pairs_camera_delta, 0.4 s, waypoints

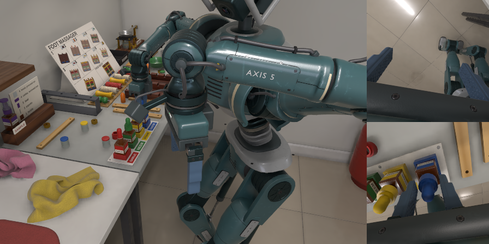R -169 -64 1325, -1 85 53, 33 -50 80, 37. L 2 76 590, -1 85 53, -25 -52 82, 110. Base. Camera 753, 1 -84 -53

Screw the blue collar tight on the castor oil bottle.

R: position x=+0 y=+0 z=+0 rotation rx=+0.1 ry=-13.8 rz=-8.7 | base forward=+0 left=+0 turn_left=+0.0
